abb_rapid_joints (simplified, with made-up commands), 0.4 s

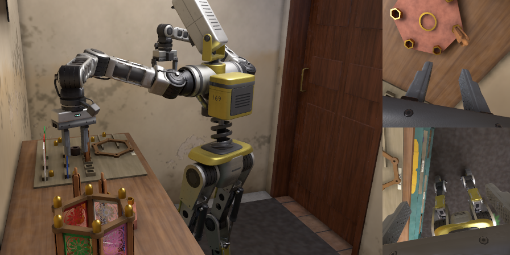R joints 113 13 -80 99 114 -101 89, 341 9 331, 0 0 -100, 0 -100 0, 110. L joints 129 61 60 76 72 89 36, -73 684 243, 0 0 -100, 4 100 0, 40. Torso joints 469. Base. Camera -1016 1147 633, 68 -67 -30, -69 -72 3
T_ROB_R: MoveAbsJ [112.6,13.4,-80.3,98.7,114.4,-100.7,89.4], v10, fine, tool0;
T_ROB_R: g_MoveTo 110.0;
T_ROB_L: MoveAbsJ [129.1,61.3,60.2,76.2,71.7,88.8,35.6], v10, fine, tool0;
T_ROB_L: g_MoveTo 40.2;
Set_torso [469.0];
Set_base [0.0,0.0,0.0];

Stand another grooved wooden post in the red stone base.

T_ROB_L: MoveAbsJ [120.1,43.3,72.5,95.8,68.6,84.4,38.3], v300, fine, tool0;
